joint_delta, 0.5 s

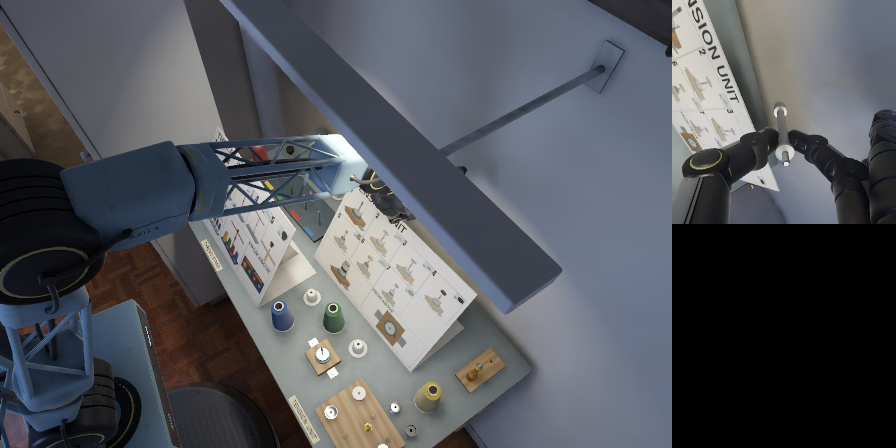R joints 6 17 13 100 -9 31 20, 820 56 1196, 54 3 -84, 83 -15 53, 4, tips 0 -16 175, 30 103 174, 0 12 178, -30 102 174. Torso joints 491. Base. Camera 419 -375 1982, 23 51 -83, 90 -44 -2

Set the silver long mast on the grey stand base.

R503499580508456499264496t500519491i500506496m500471484r500506496 B500500500
